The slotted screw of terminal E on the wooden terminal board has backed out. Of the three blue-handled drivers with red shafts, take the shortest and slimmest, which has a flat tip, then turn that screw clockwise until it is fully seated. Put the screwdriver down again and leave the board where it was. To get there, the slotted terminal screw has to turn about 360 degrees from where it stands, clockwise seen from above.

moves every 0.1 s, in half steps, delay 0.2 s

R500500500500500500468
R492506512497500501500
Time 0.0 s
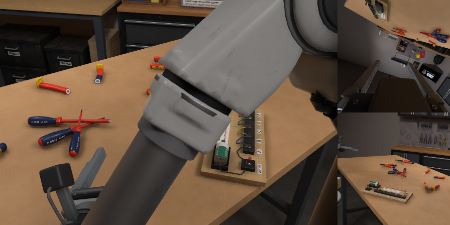C533 R486579343513507599405528511080e528513311

R476518532495500502500e496504501
R456532561487498506500e491506507
R438544582482496511500
R429554596476494515500
R422560602473494516500
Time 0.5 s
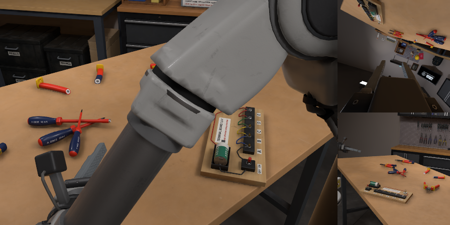C533 R480584352512513598404526509048e527514312

R421556600473492518500
R421556600474488521500
R418556601478486522500
R418556601480486521500
R418554601485488518500
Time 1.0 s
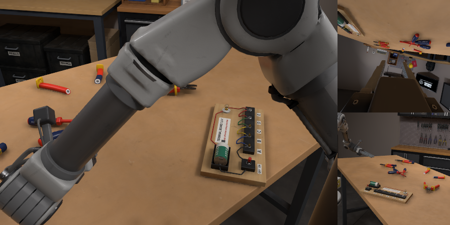C533 R461598377503536593401512499048e522518324

R423552600491490514500
R432552593495494507500
R443552578497496503500
R459550558
R477548541
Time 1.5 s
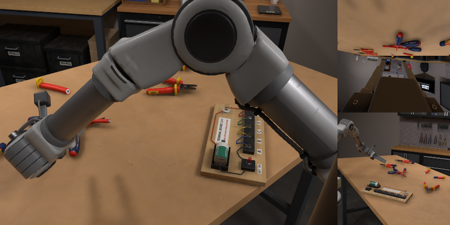C533 R442611402493544590400501491048e515530337

R490540524
R495532513
R498518506
hold
R500502500
